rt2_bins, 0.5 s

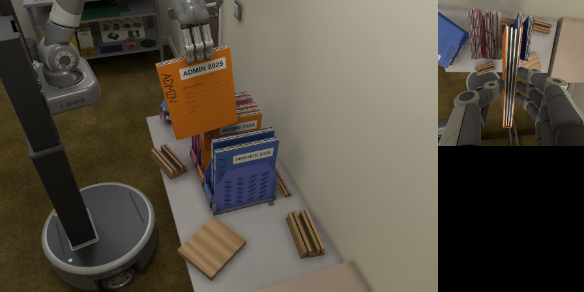R 433 -404 625, 7 -14 -99, -19 -97 12, 20, tips 0 -24 177, 30 19 178, 0 19 177, -30 18 178. Base. Camera -14 -1356 1181, 36 65 -67, 88 -48 1

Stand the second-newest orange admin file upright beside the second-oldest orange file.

0 172 121 44 128 128 128 247 128 128 128 128 128 128 128 128 128 128 128 128 128 128 128
